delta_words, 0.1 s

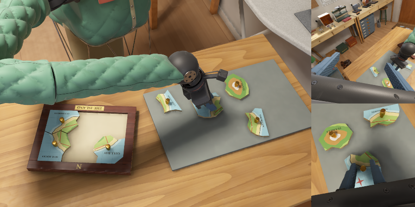R 175 875 593, 49 87 6, 13 0 -99, 32. L 388 452 693, -22 46 -86, -81 40 43, 110. Camera 913, 0 83 56, 100 0 0

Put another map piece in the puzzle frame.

R left 1 down 1 close 32 L right 0 tipaway 0
